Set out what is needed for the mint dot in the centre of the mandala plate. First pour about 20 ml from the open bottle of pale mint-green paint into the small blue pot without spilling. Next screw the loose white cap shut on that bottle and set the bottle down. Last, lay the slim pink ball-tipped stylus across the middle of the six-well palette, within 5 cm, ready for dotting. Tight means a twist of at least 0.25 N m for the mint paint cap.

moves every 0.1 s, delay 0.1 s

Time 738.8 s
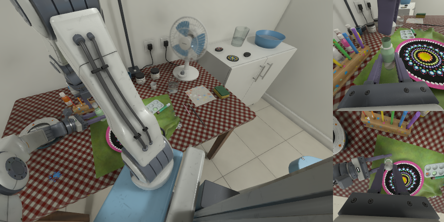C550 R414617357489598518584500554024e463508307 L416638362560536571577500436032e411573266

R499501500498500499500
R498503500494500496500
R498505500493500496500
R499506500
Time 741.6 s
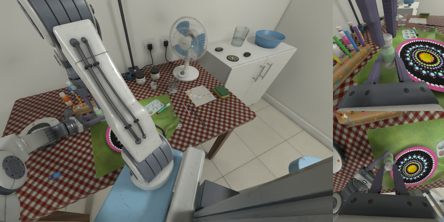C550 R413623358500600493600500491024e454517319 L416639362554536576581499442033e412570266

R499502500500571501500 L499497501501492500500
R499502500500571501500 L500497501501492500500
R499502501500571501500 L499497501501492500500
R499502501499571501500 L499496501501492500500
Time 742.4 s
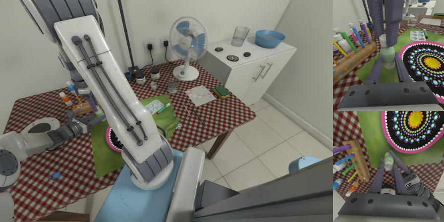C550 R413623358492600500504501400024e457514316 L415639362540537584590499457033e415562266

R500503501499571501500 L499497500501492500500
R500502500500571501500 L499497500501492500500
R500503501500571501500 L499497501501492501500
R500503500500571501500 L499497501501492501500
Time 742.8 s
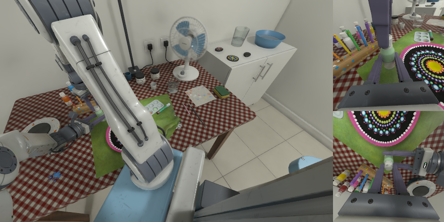C550 R413623358495600506434501425024e457513315 L415639362532537587594499465033e417559266

R500503500500572501500 L499497501501492500500
R501503500500572501500 L499497500501492500500
R500503500500571501500 L499497500501492500500
R501503500500571501500 L499497500501492500500
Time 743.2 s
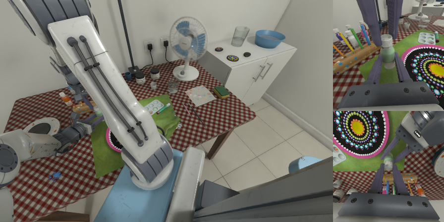C550 R413624358500600508400501492024e455514314 L414639362524537590597500474033e419557266

R500502500500571501500 L499497501501492500500
R500502500500571501500 L499497501501492500500
R500503499500571501500 L499497500501492500500
R500503499500571501500 L499497500501492500500
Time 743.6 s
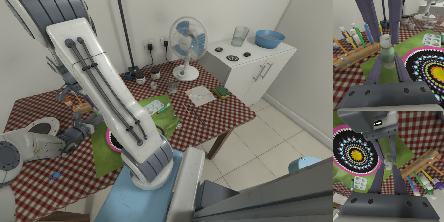C550 R413623358506600506423501564024e453516315 L414639363516537592599500483033e422555267

R500503499501571501500 L499497500501492500500
R500502499501571501500 L499497500501492500500
R500503499501571501500 L500497500501491500500
R500503499500570501500 L499497500501491500500
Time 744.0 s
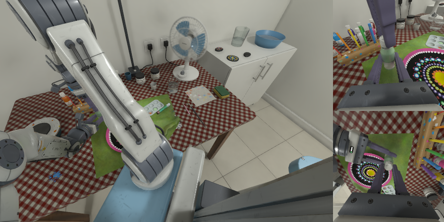C550 R413624358508600501489500599024e452517317 L413639363508536593600500492033e425554267

R500503499500563501500 L500498500500493500500
R499503500500553501500 L499498500500494500500
R499502500501536500500 L499497500
R500502499500521500500
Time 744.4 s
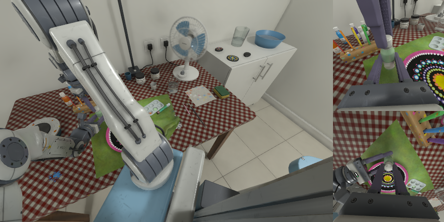C550 R413624358507600497546500589024e452518318 L413639363502537593600500498033e427553268

hold
L499498500501498500500
hold
hold
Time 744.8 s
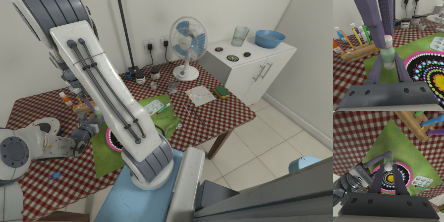C550 R413624358506600496552500586024e452518318 L413639363502536593600500498033e427553268

L500498500
L500498500501498500528
hold
hold
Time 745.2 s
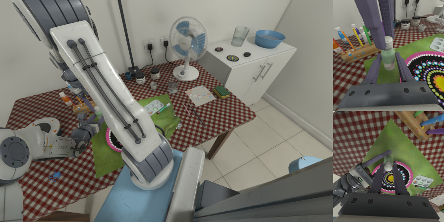C550 R413624358506600496553500585024e452518319 L413638363501535594600500499061e427553268

hold
L500502499499500500500
hold
L500498493
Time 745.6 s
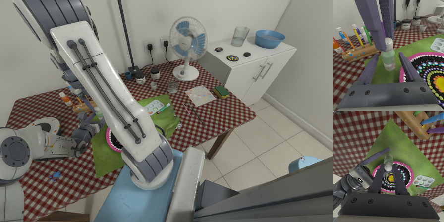C550 R413624358506600496553500585024e452518319 L413638363500536593600500500061e427553268

L500493483
L499487468
L498481454
R507496499 L497474444
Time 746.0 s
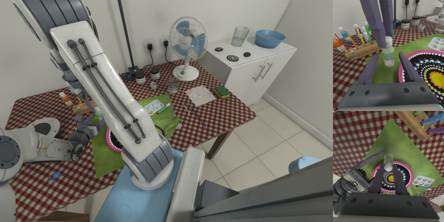C550 R413624358506600496553500585024e452518319 L413635355500536593600500500061e426547265

R518489498 L495469439
R535480496500502500500 L493465438
R552474494500506500500 L491463439
R566474492500510499500 L491462441
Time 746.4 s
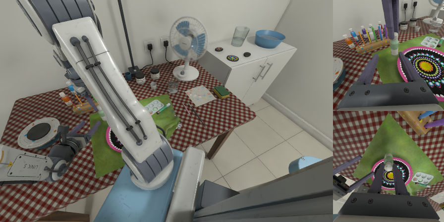C550 R422620357506600496555500584024e458513316 L411625335500536593600500500061e424533254

R574478490500513499500 L491463443
R578485489500516499500 L491467448
R580491489500518499500 L492472456
R581496489500519499500 L494479468
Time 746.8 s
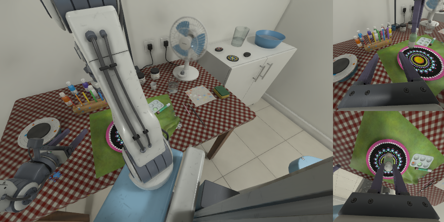C550 R446614354505600495568500574024e473506307 L408614318500536593600500500061e423522240

R582498489500520499500 L497488481
R582499489501520499500
R581499489501520499500
R581499490501520499500
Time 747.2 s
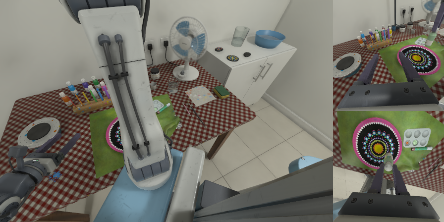C550 R472613351504600495582500557024e483503300 L407611314500536593600500500061e423519236

R581499490500519499500
R582499490500517499500
R582500489500515499500
R579509490500511499500
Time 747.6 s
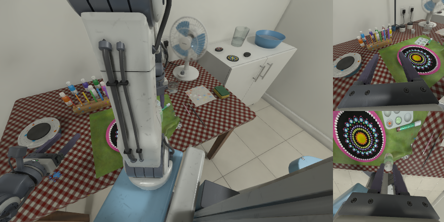C550 R497613348503600494592500540024e489502296 L407611314500536593600500500061e423519236

R573524491500507499500
R559539493500504499500
R541549495
R524549497
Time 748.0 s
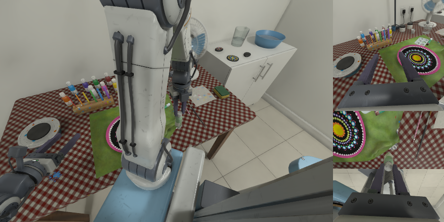C550 R518625345503600494594500533024e496504304 L407611314500536593600500500061e423519236

R513543499
R506531500
R503518500
hold
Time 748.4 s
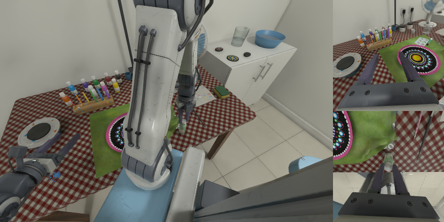C550 R520634345503600494594499534024e502508314 L407611314500536593600500500061e423519236

hold
hold
hold
R500500500500500500520
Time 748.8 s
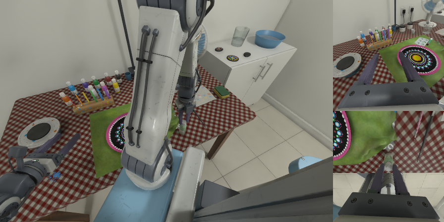C550 R521635345503600494594499534024e502508314 L407611314500536593600500500061e423519236

hold
hold
hold
hold
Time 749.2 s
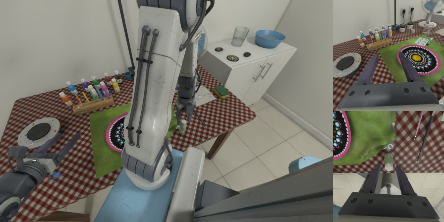C550 R521635345503600494594499534044e502508314 L407611314500536593600500500061e423519236

R500500500
R500492500
R500479501
R504468513
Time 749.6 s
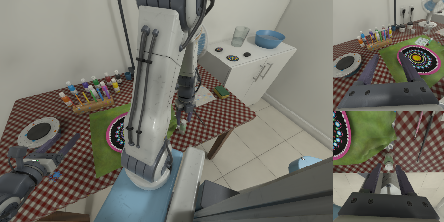C550 R521633345503600494594499534044e501507312 L407611314500536593600500500061e423519236

R509466532
R514476552501500501497
R517494565502500502500
R518516567503500502491
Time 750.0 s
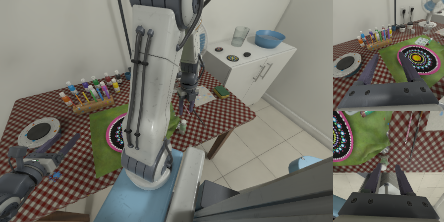C550 R525625361502600495594500534032e501508314 L407611314500536593600500500061e423519236

R517536562504500502500
R515550555504500501494
R513557548504500501500
R510555540
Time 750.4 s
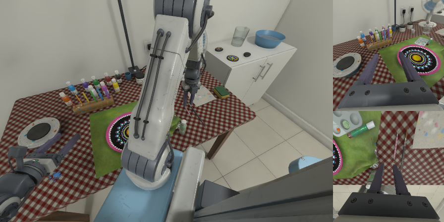C550 R529637377500600498594500534026e508520332 L407611314500536593600500500061e423519236

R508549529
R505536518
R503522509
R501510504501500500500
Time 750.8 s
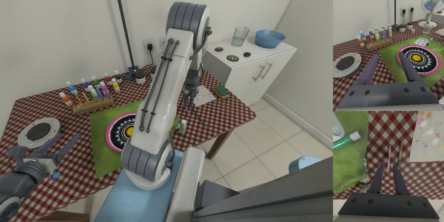C550 R531651384500600499594500534026e512530341 L407611314500536593600500500061e423519236

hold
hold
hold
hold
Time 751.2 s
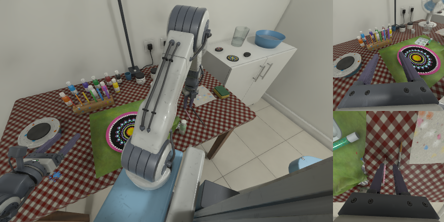C550 R531651385500600500594500534026e513530342 L407611314500536593600500500061e423519236

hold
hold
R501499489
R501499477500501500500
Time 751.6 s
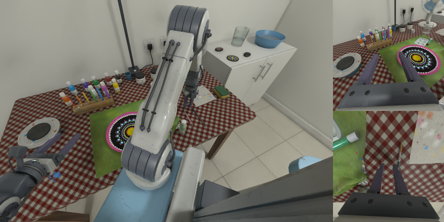C550 R531651384500600500594500534026e513530342 L407611314500536593600500500061e423519236

R502499465
R503500460500502500500
R503500463
R502500470
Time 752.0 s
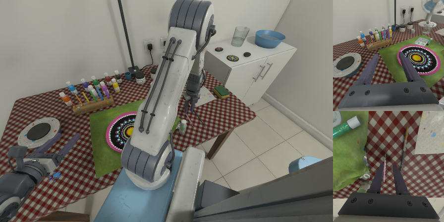C550 R532651373500600500595500532026e514526337 L407611314500536593600500500061e423519236

R501500481
hold
hold
hold
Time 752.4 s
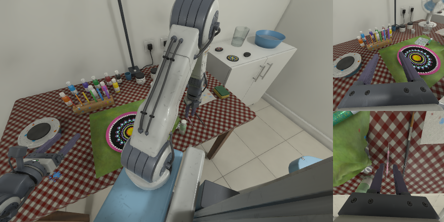C550 R532651368500600500595500532026e514524335 L407611314500536593600500500061e423519236

hold
R499507500500499500500
R498513500500498500500
R498517500
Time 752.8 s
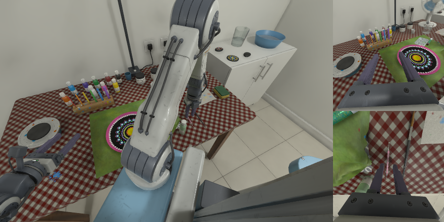C550 R532653368500600500594500533026e515525336 L407611314500536593600500500061e423519236

R498516500
R499511500
R499506500
hold
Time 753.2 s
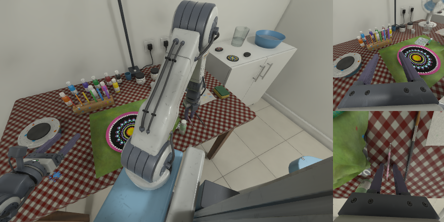C550 R532657368500600500594500534026e516528338 L407611314500536593600500500061e423519236

hold
R500500500500500500494
hold
R500500500500500500494
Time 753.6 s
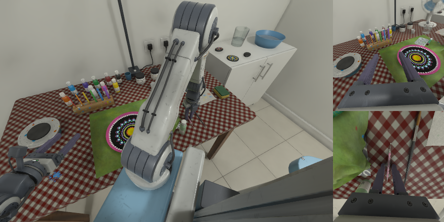C550 R532657368500600500594500534020e516528338 L407611314500536593600500500061e423519236

hold
R500500500500500500495
hold
R500500500500500500497
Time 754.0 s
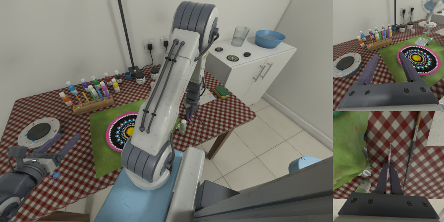C550 R532657368500600500594500534007e516528338 L407611314500536593600500500061e423519236

hold
hold
hold
R500487500
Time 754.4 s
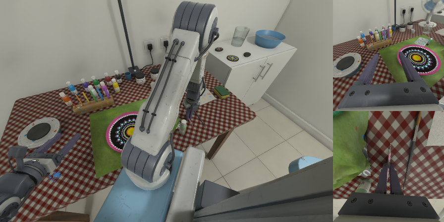C550 R532657368500600500594500534007e516528338 L407611314500536593600500500061e423519236

R497474501
R487458505500499500500
R473452510
R455459517500498500500
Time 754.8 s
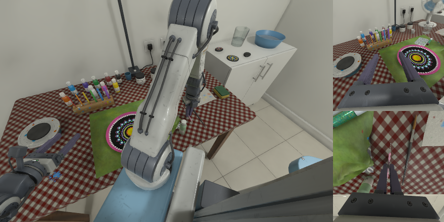C550 R528647369500600500594500534007e511521333 L407611314500536593600500500061e423519236

R440471522500498500500
R431485526500498500500
R427493527500497500500
R426499528
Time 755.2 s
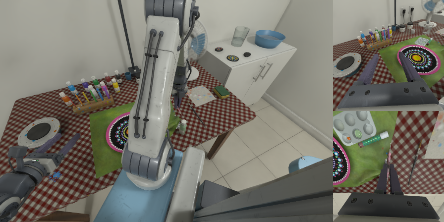C550 R509639377501600500593499536007e498518333 L407611314500536593600500500061e423519236

R426503528500497501500
R430508526
R438512523
R450515518
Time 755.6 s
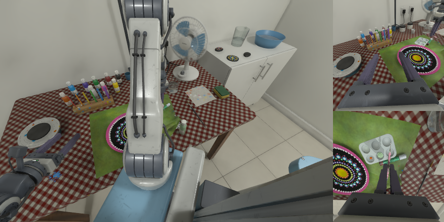C550 R486641385501600500592500539007e487521338 L407611314500536593600500500061e423519236

R462516514
R477512508
R488507504
hold
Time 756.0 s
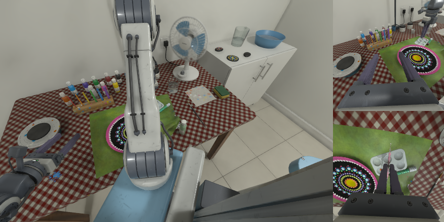C550 R476645389500600500592500539007e481525342 L407611314500536593600500500061e423519236

hold
hold
hold
R501509501500499500500
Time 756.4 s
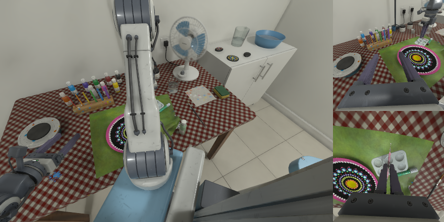C550 R476646389500600500592500539007e481525342 L407611314500536593600500500061e423519236

R502517502
R502522502
R502520501
R501514501
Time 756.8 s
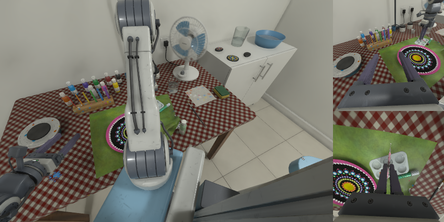C550 R477651389500600500592500540007e481529345 L407611314500536593600500500061e423519236

R500507500500500500519
R500503500
hold
R500500500
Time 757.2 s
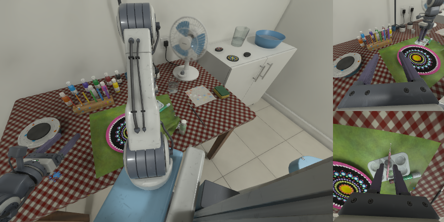C550 R477653389500600500592500540026e481530346 L407611314500536593600500500061e423519236

hold
hold
R500489500
R500476499
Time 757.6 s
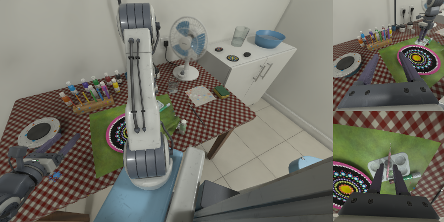C550 R477653389500600500592500540026e481530346 L407611314500536593600500500061e423519236

R501459494
R501448487
R502444480
R503446475
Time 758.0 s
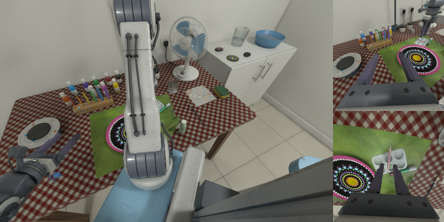C550 R477638386500600500592500540026e482520337 L407611314500536593600500500061e423519236

R503454474
R502464476
R501477484
R501488491
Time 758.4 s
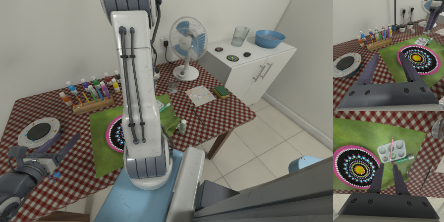C550 R478625379500600500592500540026e483512325 L407611314500536593600500500061e423519236

hold
hold
hold
hold
